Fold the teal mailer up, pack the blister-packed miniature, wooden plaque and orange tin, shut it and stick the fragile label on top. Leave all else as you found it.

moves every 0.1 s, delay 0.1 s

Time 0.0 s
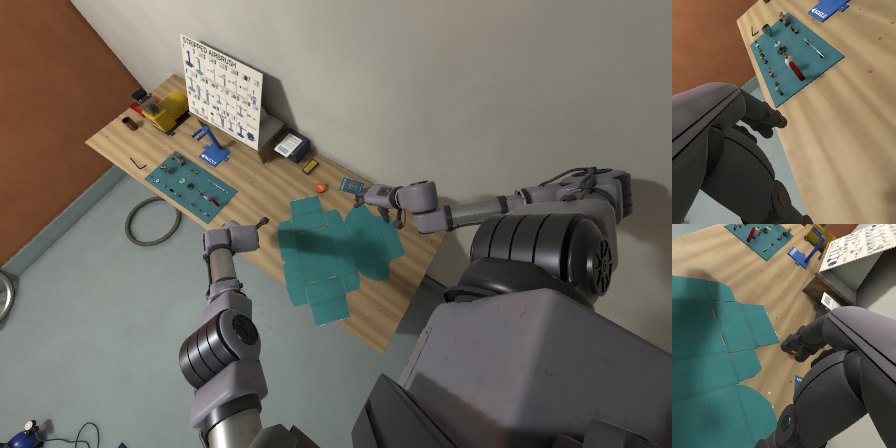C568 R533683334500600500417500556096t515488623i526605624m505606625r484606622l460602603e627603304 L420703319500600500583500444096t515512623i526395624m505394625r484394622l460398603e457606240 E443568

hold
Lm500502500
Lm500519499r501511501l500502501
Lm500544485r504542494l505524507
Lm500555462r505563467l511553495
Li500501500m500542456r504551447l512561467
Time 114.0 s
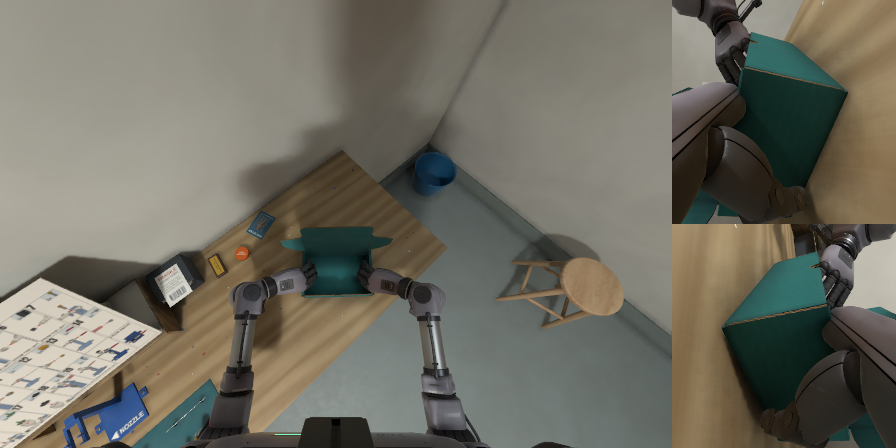C569 R530709282476577560403480488028t515525624i522568625m505569625r487569621l467570609e560652182 L474709283525577559403521513031t515476624i523430625m505431625r487431621l467430609e445652183 E500569

R503514496
Ri500501500
Li500501500
L496514496506505499500
Li500502500
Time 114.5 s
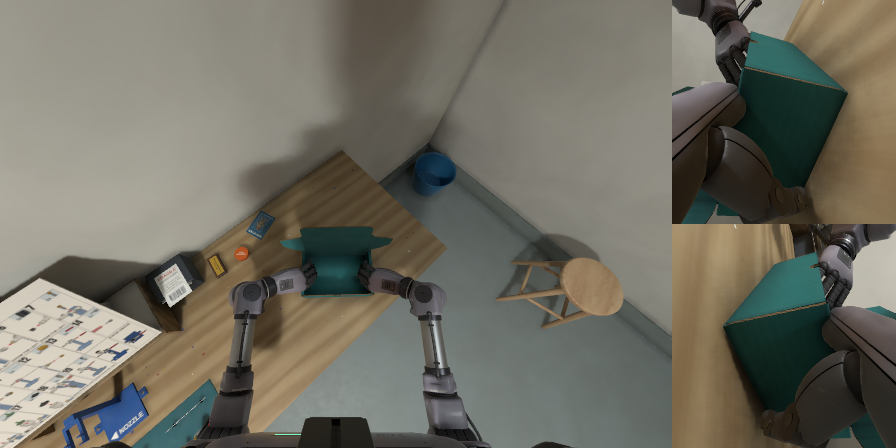C569 R530709282476577559403479488030t515525624i523570625m505569625r487570621l467570609e560652183 L474709283525577559403521513031t515476624i523429625m505431625r487431621l467430609e445652183 E500569

hold
R503510496 L496511496i500502500
R503496496i500500501 L496497496
R503481496505496502500t500498500i500501501m500501500r500501500l500501500 L496481495504504499500t500501500i500501500m500498500r500498500l500498500
R503470494499498503500 L495470494499501497500i500499500
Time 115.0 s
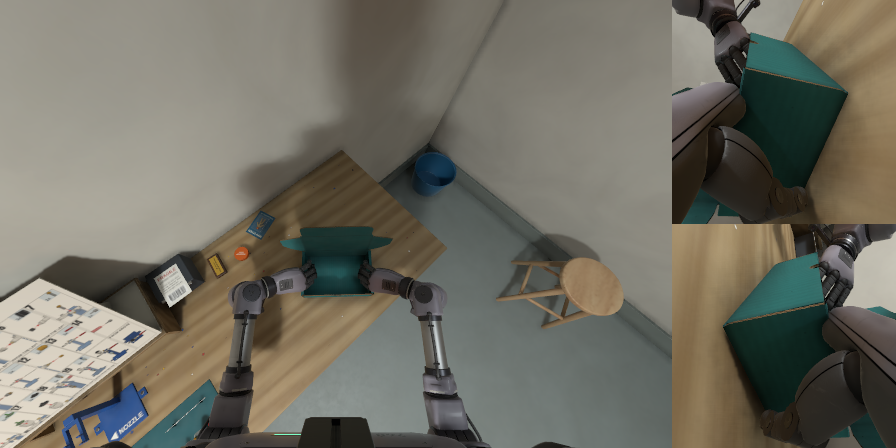C569 R531707282476577560403480487030t515525624i523571626m505569625r487570621l467570609e561652181 L473707282524577559403520514031t515476624i523430625m505431625r487431621l467430609e444652182 E500569

R505467494492502503500i500501500m500502500r500502500l500502500 L495467494492498496500t500502500
R505471493488504503500t500498500m500502500 L494472492488496497500i500498500m500499500r500499500l500499500
R505475492486505503500i500501499r500502500l500502500 L494475492486495498500m500499500r500499500l500499500
R506477491485506502500t500498500i500502499m500502500r500502500l500502500 L494477492485494498500t500502500i500498500m500498500r500498500l500498500
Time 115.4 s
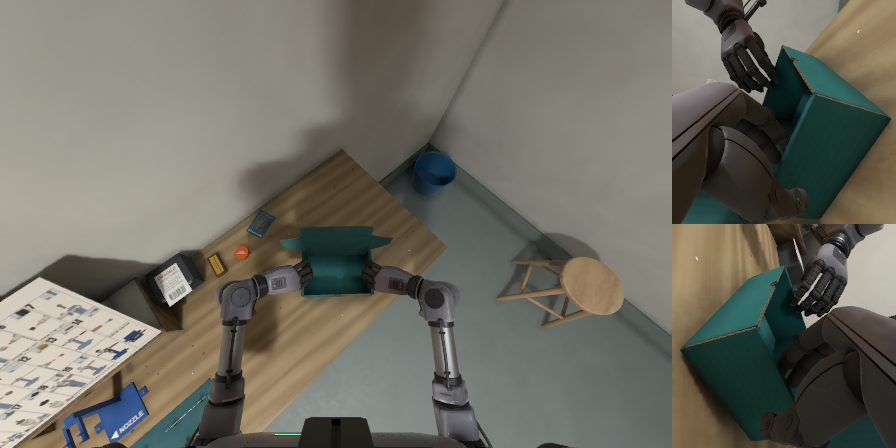C569 R533692278475584548403474495035t515522624i523571626m505572625r487572621l467572609e565650180 L471692278525584547403525505034t515478624i523429625m505429625r487428621l467428609e441651180 E500569

R506477492485506502500 L494477492485494498500
R506477492485506502500t500498500i500502500m500502500r500502500l500502500 L494477492485495498500t500503500i500497500m500497500r500497500l499497500
R506478493486505502500m500502500 L495478493486495498500m500498500r500498500
R503487495491503501500i500501500 L497487496491497499500
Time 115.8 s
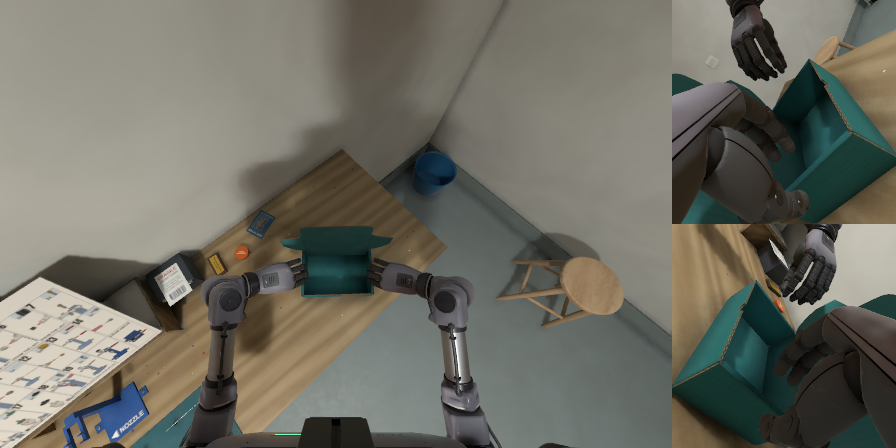C569 R536684274476592533404473508038t515520624i523573625m505573625r487574621l466574609e569650180 L469684275524592532404528493039t515480624i523426625m505426625r487426622l466426609e436651181 E500569

hold
R500501500
L500501500500500500500
hold
hold
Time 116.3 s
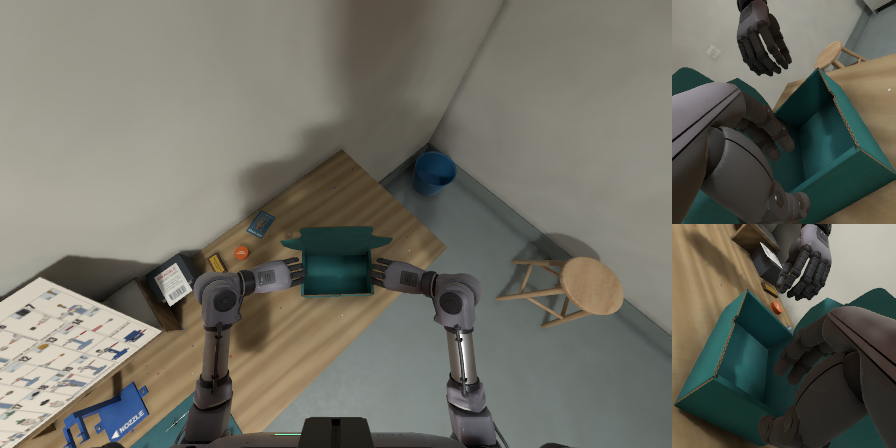C569 R536681273476593528404473511040t515520624i523574625m505575625r487574621l466575609e570650181 L468681274524593527404528490040t515481624i523426625m505426625r487425622l466425609e436651182 E500569

hold
R499501501
hold
hold
L500501500
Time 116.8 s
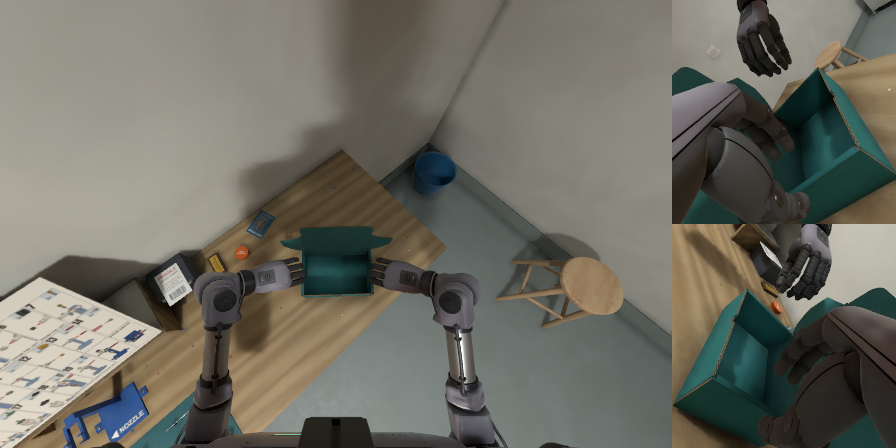C569 R536682274476593528404473511040t515520624i523574625m505575625r487574621l466575609e570650181 L468681274524593527404528490040t515481624i523426625m505426625r487425622l466425609e436651182 E500569

hold
Lt500501500i500499500
Lt500508501i501491502m500495501r500506498l500502500
Lt500519502i502482502m500485502r502522487l503516496
Lt500525500i503474499m500475501r502533467l507534481
Lt501523497m500474499r501527451l506534462
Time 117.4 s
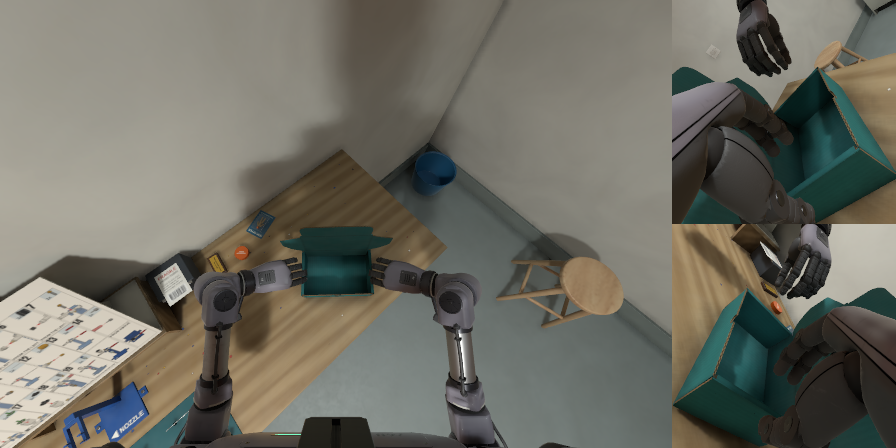C569 R536682274476593528404473511040t515520624i523574625m505575625r487574621l466575609e569650181 L468682274524593527404528490074t515498626i525407627m505411627r488448607l470443604e436651182 E500569

Li501487497r500511462l503520457
Lt500507498r500500481
Lr500501494l500500490
Lr500501496l500500496
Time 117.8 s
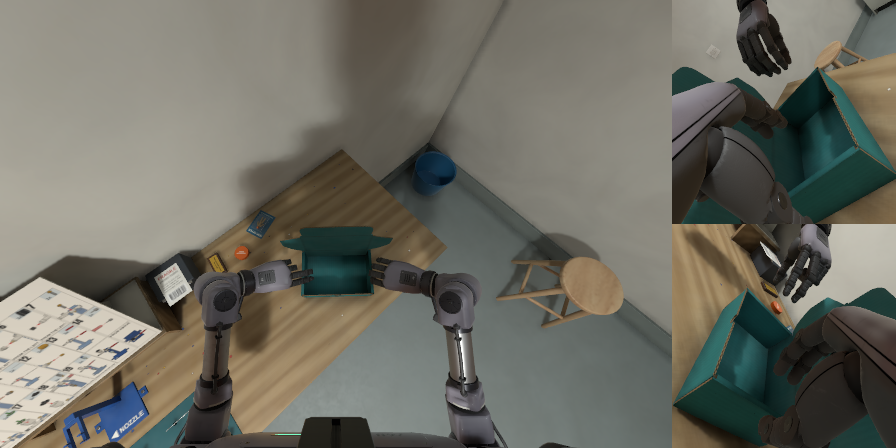C569 R536682274476593528404473511040t515520624i523574625m505575625r487574621l466575609e569650181 L468682274524593527404528490096t515512623i526394624m505394625r489459569l473463562e436651182 E500569

hold
Rt500499501i500502501
Rt500492502i501509502m500505501r500495498l500499500
Rt500481502i502517502m500515502r502479487l503485497
Rt500474499i502525499m500525501r502467467l506470483
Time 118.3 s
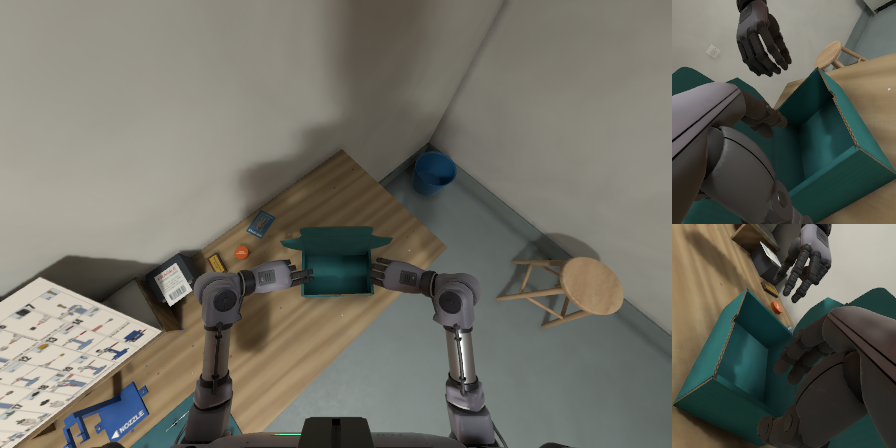C569 R536682274476593528404473511049t515515625i523580627m505577626r487571620l466574609e569650181 L468682274524593527404528490096t515512623i526394624m505394625r489460566l473463560e436651182 E500569

Rt500476497i502522497m500526499r501473452l507465462
Rr500487460l503479457
Rr500497481l501493472
Rr500500493l500501487
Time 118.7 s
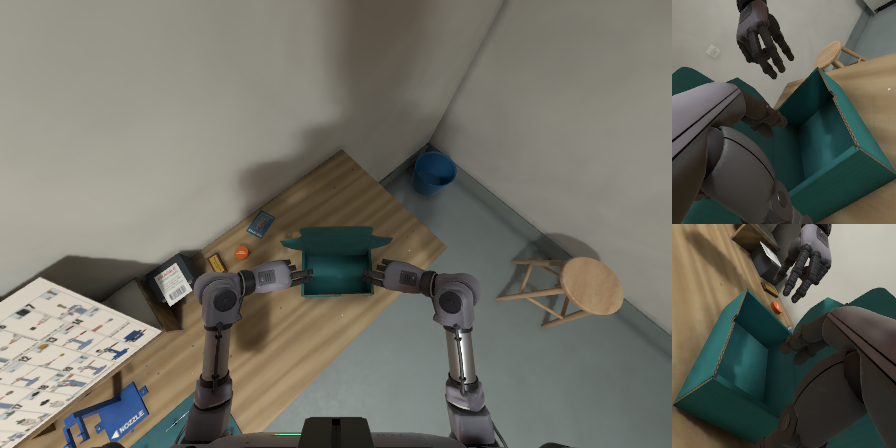C569 R536682274476593528404473511096t515488623i526605624m505606626r489539569l473537564e569650181 L468682274524593527404528490096t515512623i526394624m505394625r489460566l473463560e436651182 E500569

hold
R507499498498503500500l500501497 L492502501499496501500t500497501i500501500m500501500
R519497495495510500500 L478506503497489503500t500493502i500504501m500504500r500500498l500499498
R528496492494514499500l500500499 L468508506496483504500t500499500i500502501m500501500r500499500l500499500
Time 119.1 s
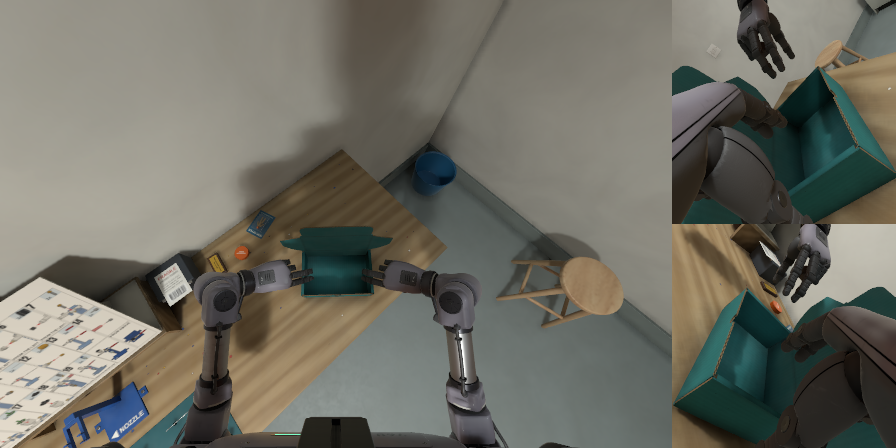C569 R540681273478594526405473518096t515487623i526605624m505606625r489540567l473538560e575648179 L464683274520594527405526482096t515510624i526396625m505395625r489460566l473463559e432650180 E500569

R531496491493516499500 L465508511496481504500m500501500r500500501
R531496492493516499500 L465508516496481504500t500502499r500500501l500500501
R531496492493516499500 L465507522496481504500i500501500m500501500
R531496492493516499500 L465506528496481504500t500498501i500502500m500502500
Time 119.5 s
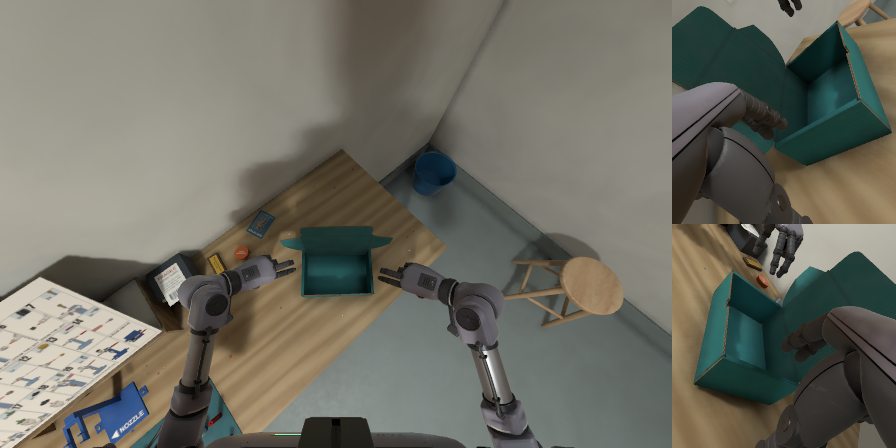C569 R553679269485597520412478542096t515487623i526605624m505606625r489540567l473538559e595638172 L448686281508597525412519456096t515510623i526397625m505396625r489460566l473462560e421647180 E500569

R531495492494516499500 L467505533496481504500
R531495492494516499500 L469504538495481504500t500497501i500502500m500503500
R531496492493515499500 L473503542495481503500t500493501i500502501m500502500l500500499
R531496493493515499500 L476502546495482503500t500499500i500502500m500501500l500501500
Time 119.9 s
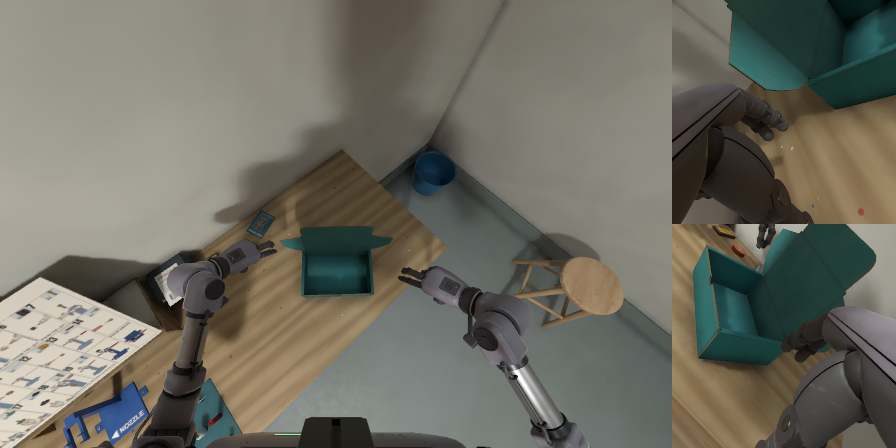C569 R565678266490598515422483561096t515487623i526605624m505606625r489540567l473538559e616620169 L436688293499598519425512435093t515507624i525400625m505399625r489460566l473462560e419649192 E500569

R532496493493516499500 L481502549495482503500t500501500i500501500m500501500
R524496494495513500500 L486501550494481503500t500497501i500503500m500503500r500500499l500500499
L491501551494481503500t500499500i500501500m500501500r500500501l500499500
R501500499 L495500541496485503500t500498500r500500501
